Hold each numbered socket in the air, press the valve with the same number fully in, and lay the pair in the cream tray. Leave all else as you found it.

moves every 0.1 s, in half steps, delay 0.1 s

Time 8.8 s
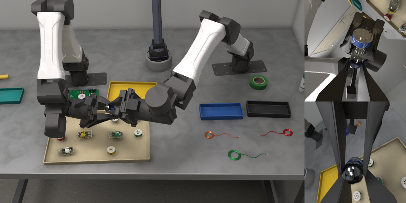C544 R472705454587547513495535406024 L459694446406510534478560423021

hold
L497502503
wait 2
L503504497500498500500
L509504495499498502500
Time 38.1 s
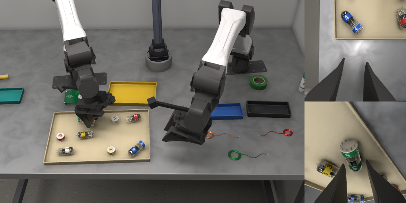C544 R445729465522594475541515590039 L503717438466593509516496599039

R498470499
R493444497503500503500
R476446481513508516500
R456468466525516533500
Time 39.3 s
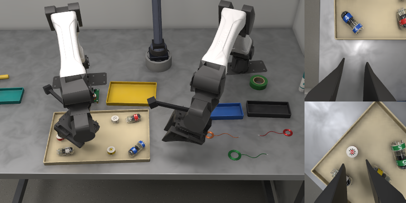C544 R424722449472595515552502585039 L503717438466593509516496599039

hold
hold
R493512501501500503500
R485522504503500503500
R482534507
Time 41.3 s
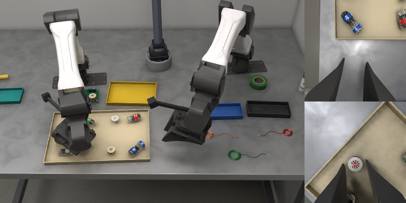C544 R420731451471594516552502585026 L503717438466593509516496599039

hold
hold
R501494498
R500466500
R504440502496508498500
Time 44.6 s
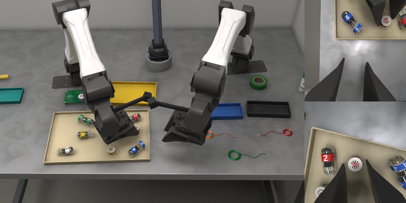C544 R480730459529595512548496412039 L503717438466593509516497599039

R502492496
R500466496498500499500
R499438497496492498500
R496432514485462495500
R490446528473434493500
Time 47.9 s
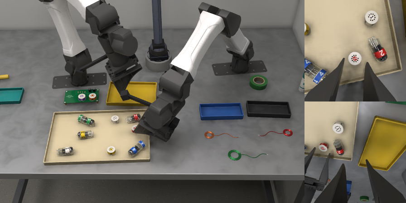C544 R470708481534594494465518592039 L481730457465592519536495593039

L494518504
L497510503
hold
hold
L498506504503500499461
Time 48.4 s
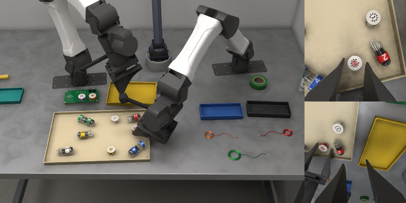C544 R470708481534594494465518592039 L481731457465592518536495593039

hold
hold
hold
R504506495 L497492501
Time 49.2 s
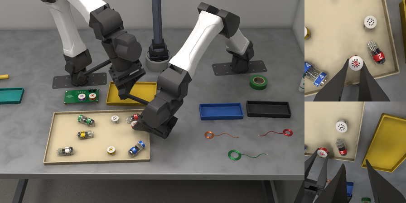C544 R474712477534594495465518592039 L481722455460590518535497594024

R533532464 L507406429485488544500
R529524469499500497500 L510414426484488547500
R523520477 L512426431483490545500
R513514486 L508442447485494535500
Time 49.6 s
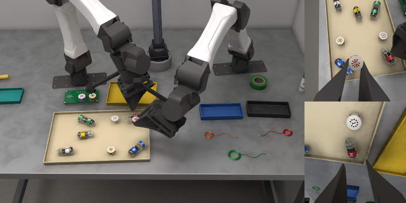C544 R480718471534594494465519592039 L482707442434575505525516596024

L507454459489496526500
L505468474493498517500
hold
hold
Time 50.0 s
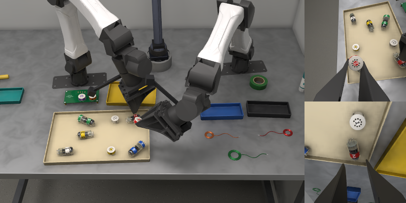C544 R480719470534594494465518592039 L483702436426567500521523595024

hold
R508512497
R512528497
R513542499501500498500 L501488498
R515546505
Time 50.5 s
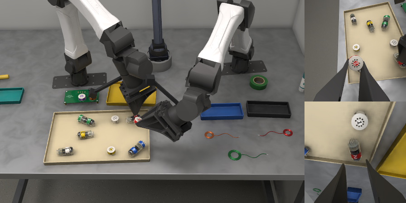C544 R482722470535594494465519592039 L483702436426567500521523595024

R513538506
R509528504
R503516503
hold
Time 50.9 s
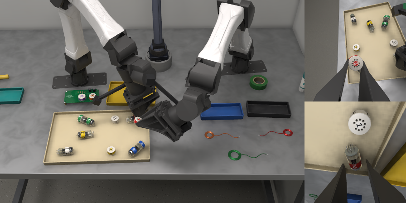C544 R484728470535593494465519592039 L483702436426567500521523595024

hold
hold
R499504502502500501461
hold
hold
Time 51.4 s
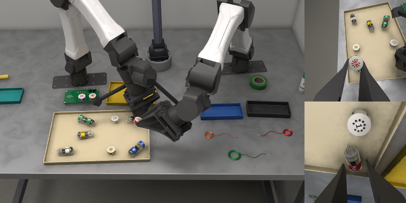C544 R484729470535593495465519592023 L483702436426567500521523595024

hold
R500484500499498502500 L492490503495502507500
R500450500497498501500 L478490510490506513500
R497422503481500498500 L465494520486512518500
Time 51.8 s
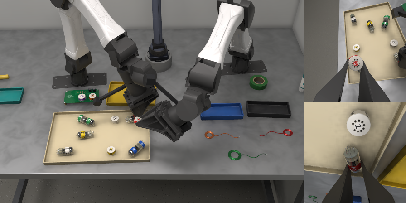C544 R484727471534594495464518592021 L482701436425566499521525594024

R489414510457502494500 L451496533484518521500
R481418518439504491500 L445496542483520523500
R474428519435508485500 L448496545481520524500
R470434520438512477500 L450498546482522523500
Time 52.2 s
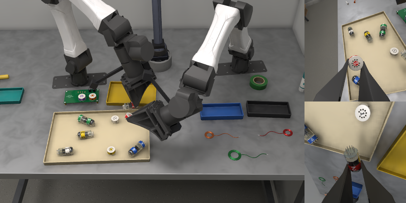C544 R482711473538586467467547582021 L473701442416554501527539588024

R468434519442516468500 L451498548483522523500
R467432521446518459500 L451496548483522523500
R467432521452520451500 L453500549483522523500
R462436518459522443500 L452504551483524523500
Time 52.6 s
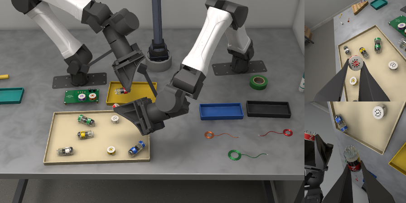C544 R475697477549556433491580559021 L463699451409541508531554578024

R458444512469524436500 L450506555486524522500
R462464497479520443500 L454508556487524520500
R477492477487512464500 L461508551487522520500
R489506469493504482500 L472508540488518517500
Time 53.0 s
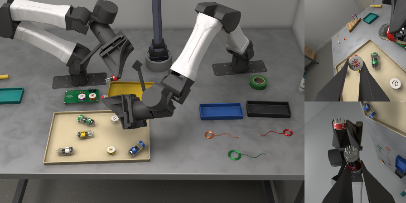C544 R467688478551521417531586541021 L454700461406528518533567567024

R498510475 L479508528490514513500
R501506487497498497500 L486506518494510508500
hold
hold
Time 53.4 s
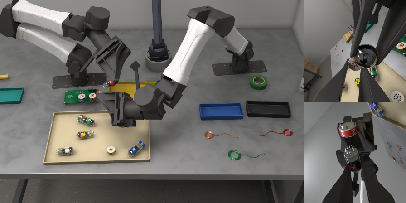C544 R466689473552516416536585538021 L450701465406522524532573561024

R501502498
hold
hold
R497508488503500497500
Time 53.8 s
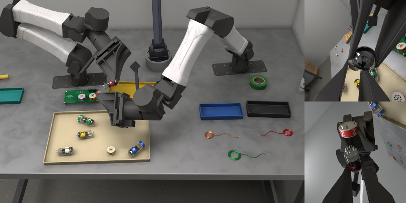C544 R466689473552516416536585538021 L450701465405522524532573561024

R494516480504498495500 L498500504
R492516479504500495500
R494512489 L498500504
R492506494
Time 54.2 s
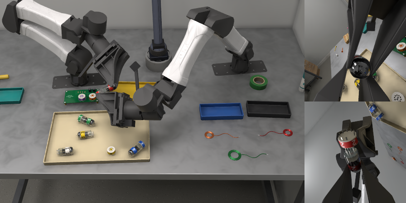C544 R465692470552517417537583541021 L450701465405522524532573561024

R491506496500500500500
R491510496501502503500 L501494503499502502500
R486514496501506507500 L503488503498504504500
R486516496
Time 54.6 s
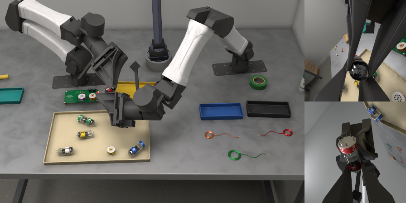C544 R464693470553517417537583541021 L451701464405522524532573561024

hold
hold
R476528494505512513500 L507478505498506506500
R464542493508518521500 L512468503496508509500
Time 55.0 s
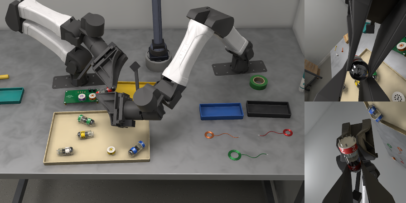C544 R464693470553517417537583541021 L451701464405522523532573561024

R445556491509524530500 L518456510497512512500
R427570492512532538500 L525440513495516515500
R406586490514540548500 L533426514494520519500
R382598490514548558500 L539410515492524523500
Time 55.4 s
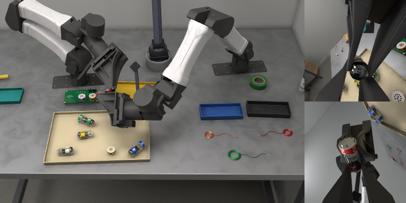C544 R464694470552519417537583542021 L451701464405522523532573561024

R362608492516556568500 L547398518493528527500
R341618494517562577500 L555388519491532531500
R322624497518568584500 L562380523488536534500
R310630501519572591500 L570376526488540534500
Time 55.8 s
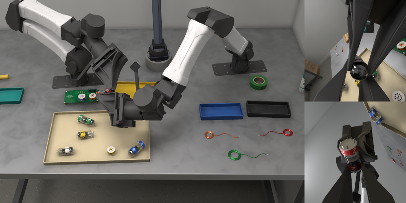C544 R463696470551521417535583543021 L451699463405521523531574560024

R310630501519572593500 L571378526490540533500
hold
R312624501
hold
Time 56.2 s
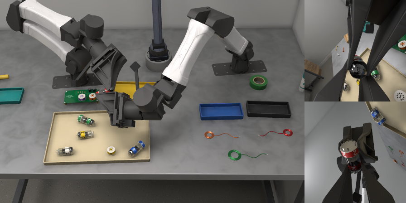C544 R462696469551521416536583543021 L451699463405521523530575559024

R314622502519572591500 L570380530
R333612498517564581500 L562392529494536530500
R356598495515556572500 L552404527495532526500
R378586495513550560500 L544418525497528523500
R401576497512542547500 L535434524499524517500
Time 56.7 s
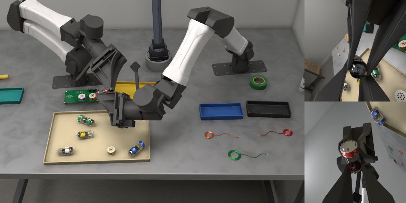C544 R463696469551520417535584542021 L451700463405521522531574559024

R423560497510534537500 L528446521498520514500
R443546495508524527500 L519458517500514511500
R464528498505516518500 L512470514500510509500
R485512500503506508500 L502484510502506505500
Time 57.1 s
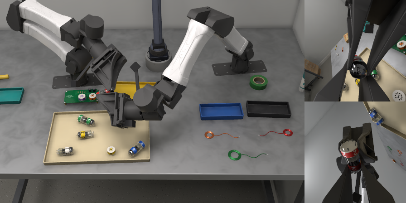C544 R463694469552518417536584541021 L451701464405522523532573560024

R504490502501498498500 L495498507502502501500
R519472506498490488500 L490510502502498496500
R521470507499490487500 L490514498502496496500
hold
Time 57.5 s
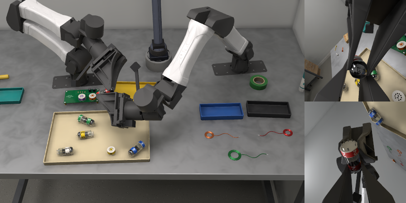C544 R464693469553517417537584541021 L450701465406523523533573560024

R519474506498490488500 L493514497502496496500
hold
L491516496
hold
R517478505 L493514497
R507492503501496494500 L494506498501498498500
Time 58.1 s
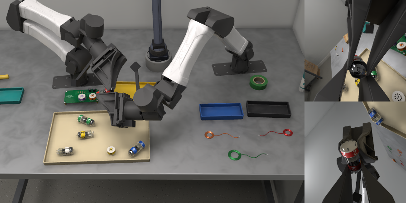C544 R463693469553517417537584541021 L450701465406523524533573560024

R499504502503500499500 L498500499500500500515
R497506501502502501500 L498498499499500502500
hold
L497500503
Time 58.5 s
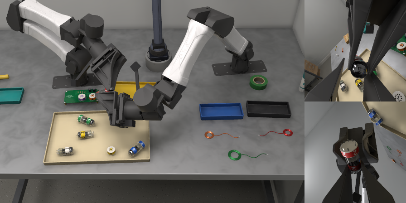C544 R463694469552518417536584541021 L451700464405522524532573560039

R497504501502502501500 L498504499501500498500
R478508506509508504500 L507514483502498494500
R453514508519516511500 L513522475504496491500
R440518493531526513500 L516530472510490478500
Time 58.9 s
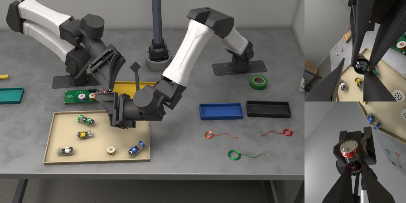C544 R459696470547526416535582545021 L452702462406524523534571561039

R438526471539534515500 L515534480514486467500
R437532460546540514500 L515534491517484460500
R438536458551542509500 L517526496516486459500
R438536458552544501500 L519518495511486459500
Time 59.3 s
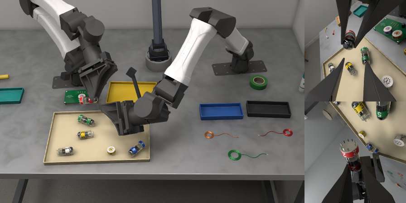C544 R447703464523555420541569559021 L455711461413546519544553572039

R439536459552548496500 L520514498510490461500
R435540463553550493500 L521514502509492458500
R436542468553554488500 L519514506509494458500
R438542471551554483500 L518520510509496458500
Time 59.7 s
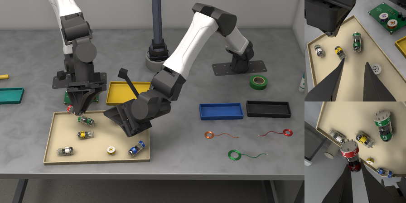C544 R435711456503580440564544563021 L459714461429567519552533578039

R445546472548554479500 L519528511509498458500
R452560475542550479500 L519532511510500456500
R460572481534540482500 L520528513510502456500
R475568492522524490500 L520520513510504461500
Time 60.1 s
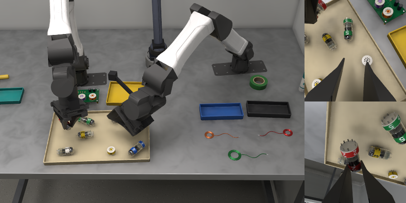C544 R426722450500594465586518547021 L463719463450584524559512580039

R488552497 L523516517508504466500
R496532500503504499500 L520512513505504474500
R499524502 L517510512504504480500
R498514504
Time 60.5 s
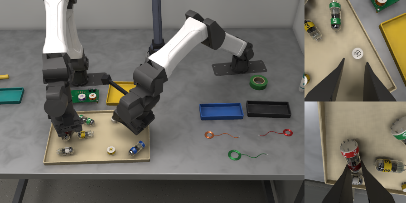C544 R424729450500595468589515544021 L467721466468590529562497579039

hold
L500504500
hold
R498506504502502501518
hold
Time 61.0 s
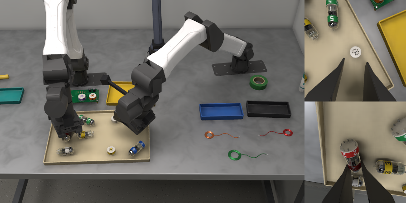C544 R424729450500595468589515544021 L468721466469590529562496579039

hold
hold
R498500504 L499506502
R498472504 L494518504501502498500
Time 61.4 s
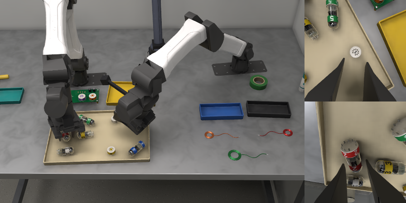C544 R424729450499595469589515544039 L468721466469590529562496579039

R494440504501494503500 L491530507503502497500
R472434499505468513500 L486540512
R451454498510440526500 L484542513
R444476500515428531500 L484538513
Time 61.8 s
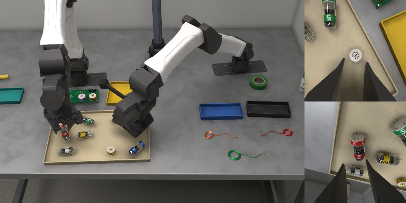C544 R419720450497596473577520561039 L465727467470590531562494578039

R448486499517430527500 L487530510503500499500
R457490499513444521500
R470494500509460515500
R483496499506480507500
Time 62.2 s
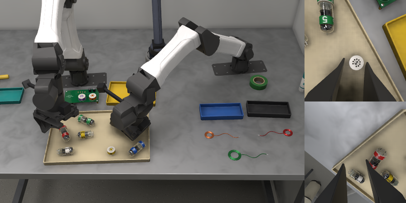C544 R411718450492597479543523587039 L464730468470590531562494578039

R493498501503492503500
hold
R497500501
L500506504501500498461
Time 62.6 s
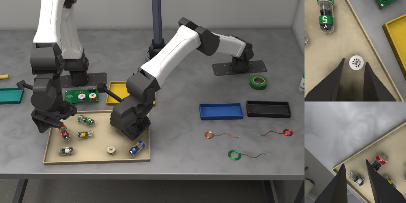C544 R410718450491598480540522589039 L464730468470590531562494578039

hold
L501508503
hold
R501500498502498501500 L499502506
R513502490508488501500 L500476504
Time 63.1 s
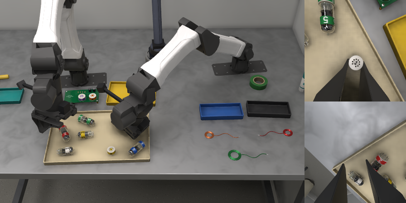C544 R410718450491598480540522589039 L464730468470590531562494578024

R528504481515476505500 L503448503504500500500
R542504473521464507500 L521430507520496509500
R551504468524458506500 L544428515540490517500
R554502465525454507500 L562436512551484524500
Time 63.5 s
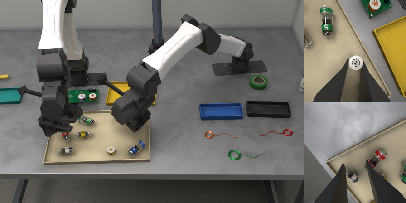C544 R418719446491599491519511597039 L468719470465584542561486578024

R557504464527454507500 L562438507551478529500
R556504467527456507500 L557440509546476531500
R549506473524462506500 L548442510539478530500
R537504479517470505500 L539454506529482523500
